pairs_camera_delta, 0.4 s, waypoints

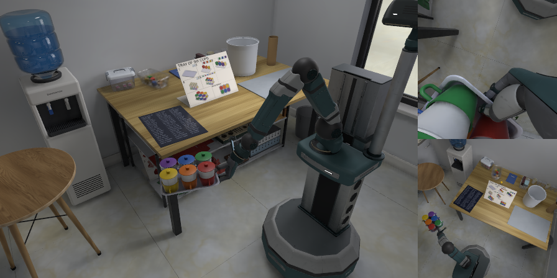R 7 166 1297, -94 33 -2, 28 82 50, 0, tips 15 42 123, 21 52 126, 6 53 126. Base. Camera 1678, -4 -83 -56

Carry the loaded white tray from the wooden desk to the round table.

position x=+0 y=-1 z=+0 rotation rx=-0.1 ry=-0.3 rz=+0.5 thumb thumb_x=+2 thumb_y=+30 thumb_z=-15 index index_x=-3 index_y=-27 index_z=-15 middle middle_x=-1 middle_y=-12 middle_z=-7 | base forward=+74 left=-2 turn_left=-2.6
